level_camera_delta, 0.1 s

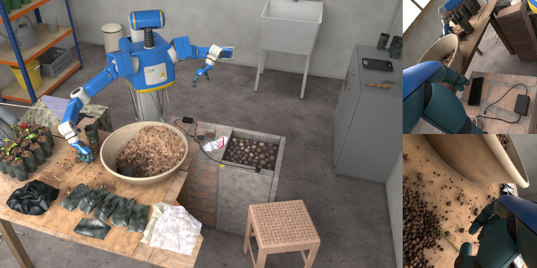R -649 1407 1457, -10 97 -20, 89 0 -46, 8, tips 18 30 106, 18 64 107, 6 43 74. L 4 1201 1987, 0 100 0, 79 0 61, 96, tips 15 12 123, 21 -106 124, 4 -106 125. Base. Camera 2137, 0 63 77, 100 0 0

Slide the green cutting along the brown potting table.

R500522500500500501500t500500500i500500500m500500500 L500500500 B500500500
